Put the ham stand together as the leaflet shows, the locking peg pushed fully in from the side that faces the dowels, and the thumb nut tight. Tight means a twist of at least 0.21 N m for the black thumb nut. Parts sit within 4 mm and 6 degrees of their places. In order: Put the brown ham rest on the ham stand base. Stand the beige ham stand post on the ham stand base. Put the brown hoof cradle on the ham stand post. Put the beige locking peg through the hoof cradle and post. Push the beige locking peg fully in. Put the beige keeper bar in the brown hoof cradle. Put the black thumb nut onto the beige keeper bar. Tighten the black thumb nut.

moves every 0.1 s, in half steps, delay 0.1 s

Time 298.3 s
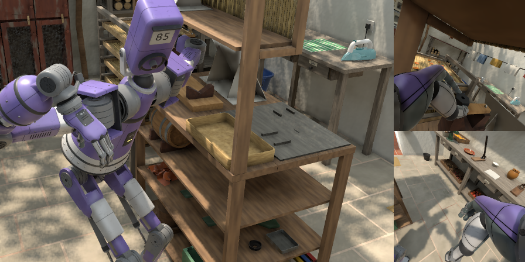C526 R434652519495597525585517450080t515499624i521595625m504594625r488595622e360648534 L474641815581546536530521407016t516474624i515431625m507456563r490458556e501642732

L501500497500496500500t500501500i500499500m500501502
L500500496498480501500t500501500i500499500
L503502492498458501500t500502500i500499500
L508502488499426498500t500502500i500498500
L513502485500408500500t500508500i500492500m500500503r500501503
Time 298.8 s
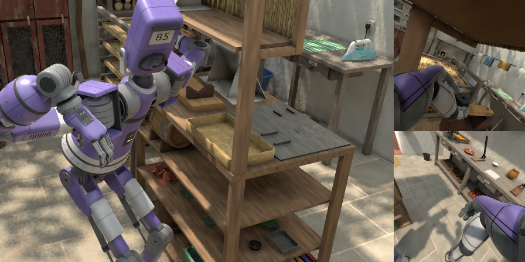C526 R434652519495597525585517450080t515499624i521595625m504594625r488595622e360648534 L473641814573546551547520414020t516477624i515429625m507457565r490459558e505644731

L516502486500402500500t500508500m500500506r500501505
L516500492500408500500t499498500i500501500m500500509r500501508
L514496498501422502500t500485498i501514498m500500505r500500504
L512494503502444504500t499495500i500503500m500500503r500500503e528526469
L508496503504468503500t500497500i500503500e508516489
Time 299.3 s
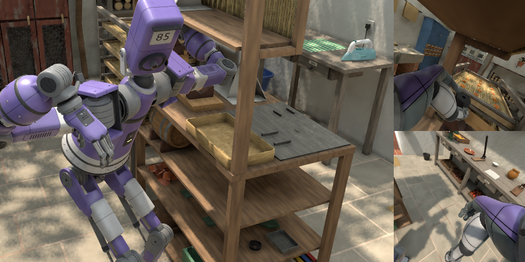C526 R434652519495597525585517450080t515499624i521595625m504594625r488595622e360648534 L475642813515547587594520473017t515475624i515430625m507457573r490460565e533658714

Lt501495499i501506499
L500500500500496500500t502484496i502517496m500500497r500500498
Lt502476493i503524493r500500497
Lt502477493m500500497
Lt502476493i503523493m500500497r500500497
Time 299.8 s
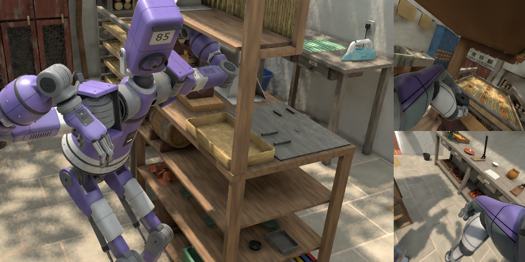C526 R434652519495597525585517450080t515499624i521595625m504594625r488595622e360648534 L475641814506546589596521482015t515474624i515431625m507457571r490460563e534660712

L498500501500504500500t502476492m500500497r500500497
L496502502500516500500t502477493m500500497
L495502503499532498500t502479494i504521494m500500497r500499497
L490502502497552499500t501480494i503520494m500500497
L489502505500566500500t501482495i503518495m500500497r500499497
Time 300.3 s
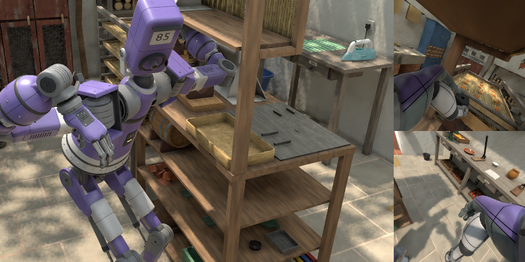C526 R434652519495597525585517450080t515499624i521595625m504594625r488595622e360648534 L475641814522546586592520466015t515474624i515431625m507457567r490459559e533659713

L490502507503570501500t500483496i502516496r500499498
L491502509501572502500t501484496m500499498
L493500508500572500500t500485496i502515496r500499499
L493502508499566498500t500486496i502514497m500499499r500499499
L494502507500556500500t500487497i502513497m500499499
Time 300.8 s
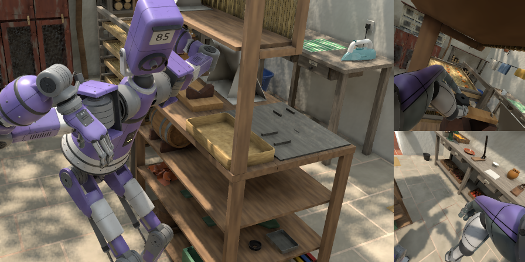C526 R434652519495597525585517450080t515499624i521595625m504594625r488595622e360648534 L474641815569546557554521418016t515474624i515431625m507456563r490458556e515648727

L495502504500542500500t500491498i502508498
Lt500498500i500502500m500501500
L500500500500500500500t500501500i500499500m500501501r500501501
L503500496500482500500t500501500
L503500492500464500500t500502500i500499500
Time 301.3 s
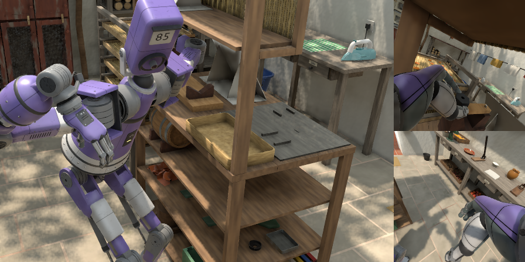C526 R434652519495597525585517450080t515499624i521595625m504594625r488595622e360648534 L474641815579546541535521409018t515476624i515429625m507456563r490458556e501642732

L506502489498436501500t500502500i500498500
L509502487497416499500t500508500i500493500m500500503r500500502
L515500489500408500500t500508500i500493500m500500506r500501505
L516500492500410500500t500496500i501500500m499500510r500502509
L514498498501424502500t500486498i501513498m499500507r500501506
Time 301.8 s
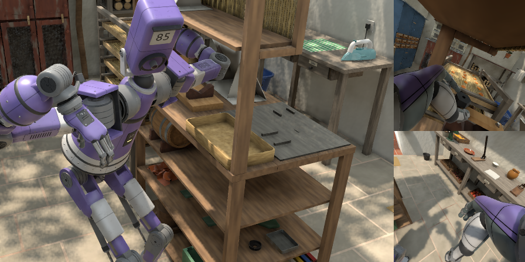C526 R434652519495597525585517450080t515499624i521595625m504594625r488595622e360648534 L474642813538547580584519449029t515483624i515422625m507456568r490459560e526654720

L512496501504442503500t500496500i500502500m500500505r500500504
L508496503504464503500t500501500i500504500
L504496503501482502500t501494499i501505499m501500500
Lt501483496i502516497m500500497r500500497
L498500501500504500500t502474492i503523493
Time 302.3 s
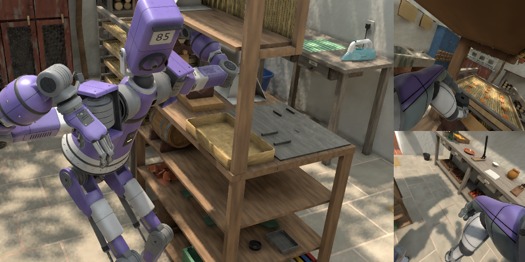C526 R434652519495597525585517450080t515499624i521595625m504594625r488595622e360648534 L475641814505546589596521484017t515475624i516430625m507457574r490459566e534659712

L496500500500518500500m500500497
L494502501500534500500i503523493m500500497r500500497
L490502502499550498500m500500497
L488502503500564500500m500500497r500500497
L489500505501570502500m500500497r500499497
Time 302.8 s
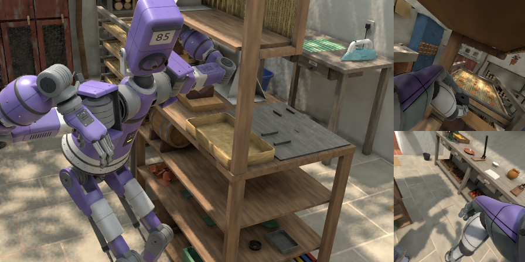C526 R434652519495597525585517450080t515499624i521595625m504594625r488595622e360648534 L475641814530546583588520457015t516473624i516431625m507456569r490459561e531657715

L490500507501572502500
L491500509500574500500m500500497r500499497
L493500508500570500500
L494500507500558500500t501478493i503521493m500499497r500499498
L495500504500544500500t500485496i501515496m500499499
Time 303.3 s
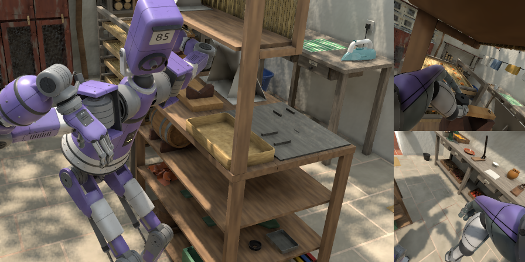C526 R434652519495597525585517450080t515499624i521595625m504594625r488595622e360648534 L474641815573546550545521413015t516473624i516431625m507456565r490458556e510646729

Lt500496499i500504499m500500501r500500501
L500500500502502499500t500501500i500499500
L500500496500484500500t500501500i501499500
L501500493500468500500t500501500i501499500
L504500489500440500500t500502500i500498500
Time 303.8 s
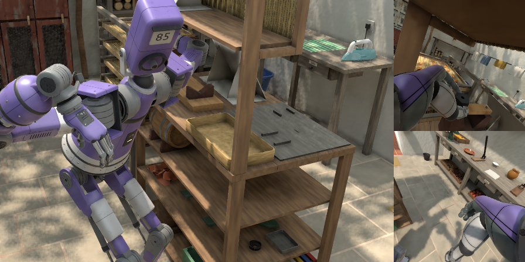C526 R434652519495597525585517450080t515499624i521595625m504594625r488595622e360648534 L474641814576546545540521411018t516476624i516429625m507456565r490458557e503643732

L509502487499418498500t500508500i500494500m500500502r500501502
L516502488498410501500t499510500i499493500m500501505r500501505
L516502492498410501500t499498500i499502500m499500509r500502509
L514498498501424502500i499504500r500501507
L512496503503440501500t500494500i500504500e534524464
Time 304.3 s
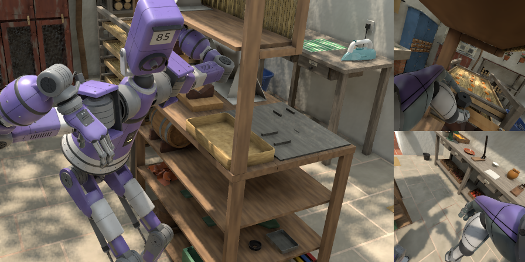C526 R434652519495597525585517450080t515499624i521595625m504594625r488595622e360648534 L475642813527547584590520460025t515481624i515425625m506457572r490460564e530656716

L511496504503462501500t500496500i500504500m500500501e516516482
L505496502501480502500t500497500i500504500
L500498500501494502500i500504500
L498500501501504502500t500497500
L496502502500516500500t501488497i502512497m500500498r500500498
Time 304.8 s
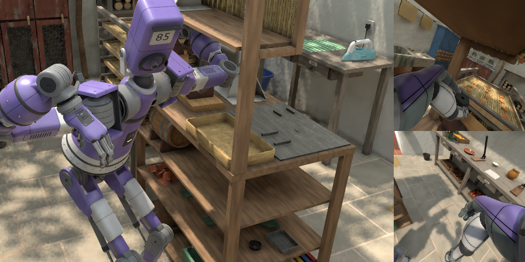C526 R434652519495597525585517450080t515499624i521595625m504594625r488595622e360648534 L475641814506546589596521483018t515476624i515429625m506457574r490460566e534659712

L495502503499530498500t502478494i503521494m500500497r500500497
L490502502497548499500t502476492i503524493m500500497
L489500505498564501500t501476492i503524493m500500497r500500497
L490500507500570500500t501476492m500500497r500500497
L490500507502570499500m500500497
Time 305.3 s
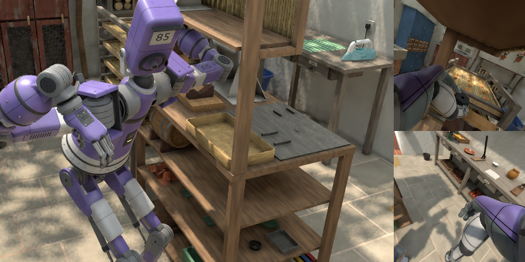C526 R434652519495597525585517450080t515499624i521595625m504594625r488595622e360648534 L475641814540547579582520446015t516473624i515431625m506457570r490460562e529655717

L493500508502570499500t501479494i503521494m500500497r500500497
L493500508500570500500t501482495i503518495m500500497
L492500506500560500500t500485496i503516496m500500497r500499497
L494500505500546500500t500489498i502511498
L499500503500526500500t500496499i500504499m500500501r500500501
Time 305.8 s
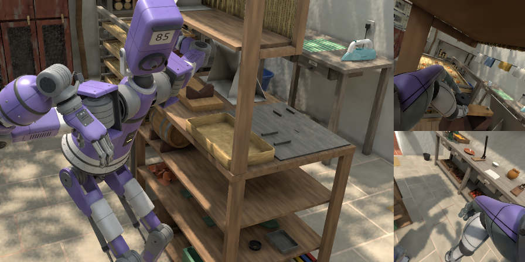C526 R434652519495597525585517450080t515499624i521595625m504594625r488595622e360648534 L474641815577546544539521410015t516474624i515431625m506457565r490459558e506644731

L500500500500504500500t500500499i499500500m500500502
L500500496500486500500t500500499i500499500
L501500493500470500500t500501500i500498500
L504502489500442500500t500502500i500498500
L509502487500418500500t500507500i500495500m500500501r500500501
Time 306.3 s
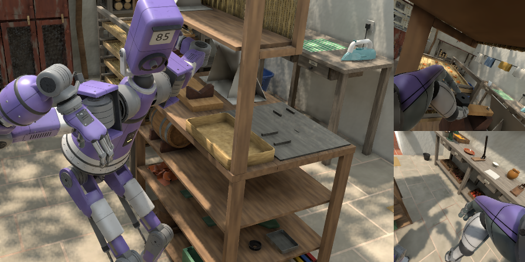C526 R434652519495597525585517450080t515499624i521595625m504594625r488595622e360648534 L473641814573546551547521414019t515476624i514428625m506457567r490459559e506644731

L516502486498408501500t500508500i500494500m500500504r500500504
L518500492498410501500t500498500i501503500m500500508r500500506
L514498498501420502500r500500505
L512496503503438501500
L509496505503462501500t500496500i500504500m500499501
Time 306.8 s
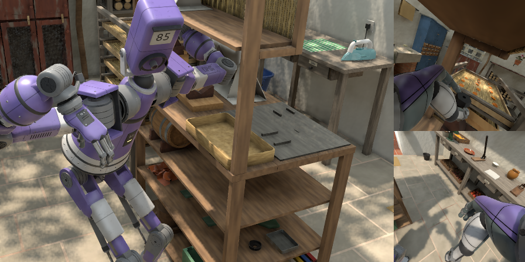C526 R434652519495597525585517450080t515499624i521595625m504594625r488595622e360648534 L475642813517547587593520470020t515478624i515429625m506457574r490460565e532657714

L505496502501484502500t500495499i500506499m500499499
L500498500501494502500t501485497i502515496m500500497r500500497
L500500500t502477493i503523492m500500497
Lt502476493i503523493m500500497r500500497
Lt502475492i504523492m500500497r500500497
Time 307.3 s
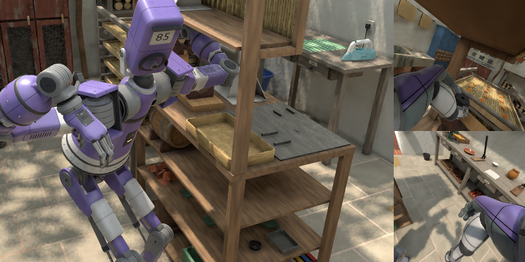C526 R434652519495597525585517450080t515499624i521595625m504594625r488595622e360648534 L475641814506546589596521483016t515475624i515432625m506456572r490460563e535658711

L500500500500502500500m500500497
L498500501500514500500m500500497r500500497
L494502501500528500500m500500497r500500497
L490502502497546499500
L489502505498564501500t501477493i502524492m500500497r500499498
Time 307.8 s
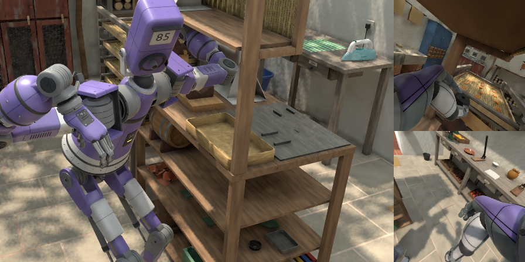C526 R434652519495597525585517450080t515499624i521595625m504594625r488595622e360648534 L475642814519546587593520469015t517474624i517431625m506456567r490459559e534657713

L490500507501572502500
L490500507503576501500
L491500509502576499500t500478493i503522493m500499498r500499499
L491500509500574500500t500480494i503520494
L493500508500562500500t500481495i503519495
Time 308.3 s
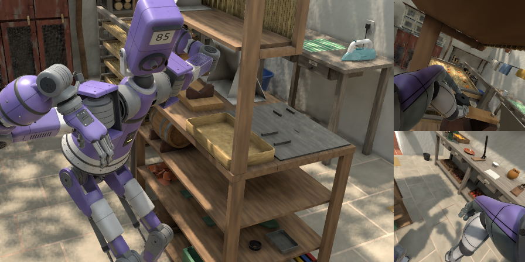C526 R434652519495597525585517450080t515499624i521595625m504594625r488595622e360648534 L474641815568546557554521419016t516474624i515432625m506456564r490458557e515648727

L495500504499550498500t500485496i502515496r500499499
L498500501499528498500t500494499i501506499
L499500498500506500500t501500500i500500499r500501500
L501500497500486500500t500501500i500499500r500501501
L502500495500470500500t500501500i500499500
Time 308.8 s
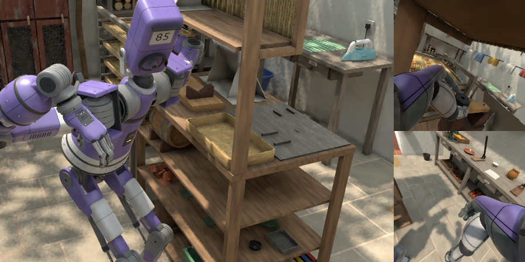C526 R434652519495597525585517450080t515499624i521595625m504594625r488595622e360648534 L474641815581546537530521407018t516476624i515430625m506455563r490458556e498643733

L504500489500442500500t500502500i500498500
L509502487498418501500t500506500i500495500m500501502r500500501
L516502486498408501500t500508500i500493500m500501505r500501505
L515502491500408500500t499499500i500500501m500501511r500502509
L514500496500418500500t499497500i500501500e572546436
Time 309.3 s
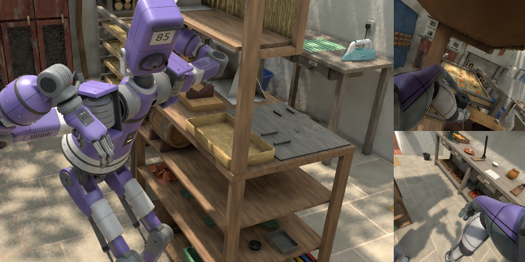C526 R434652519495597525585517450080t515499624i521595625m504594625r488595622e360648534 L474642813543547577580520443028t516483624i515424625m506456566r490459560e524652721

L513496500501432502500t500488499i501510499m500500504r500500503
L511496504504454503500t500497500i500503500m500500502r500500501
L506498504504476503500t500501500i500504500
L501498502t500496499i500505499m500500501
L500498500500500500500t501485496i502515496m500500497r500499498
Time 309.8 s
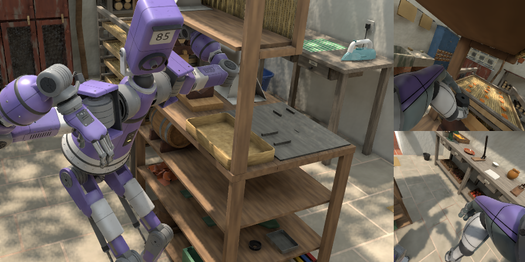C526 R434652519495597525585517450080t515499624i521595625m504594625r488595622e360648534 L475641814505545589596521483019t515477624i515429625m506457574r490460566e535658711

L498500501500512500500t502475493i503523493r500500497
L496502500498526501500t502476493i503523493m500500497
L492502502497544499500t502476493m500500497r500500497
L489502505499562498500i504523492m500500497r500500497
L489502505500572500500m500500497
